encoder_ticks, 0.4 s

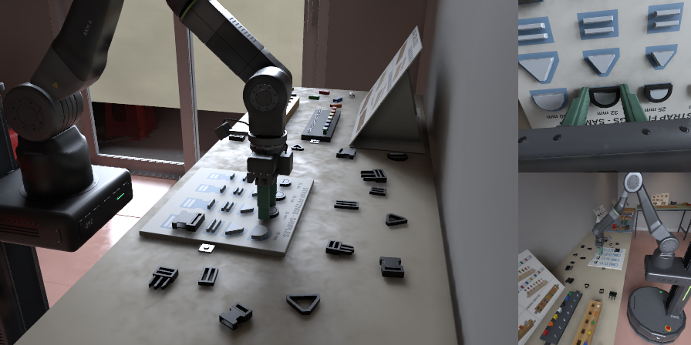R joints -3 42 90 0 48 4, 550 -42 23, 0 0 -100, 2 100 0, 40. Torso joints 395. Base. Camera 737 -823 457, -23 88 -41, 97 25 0
2016,2531,3070,2046,2591,2091,40,395,0,0,2048

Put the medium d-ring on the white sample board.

2016,2531,3070,2046,2590,2092,52,395,0,0,2048
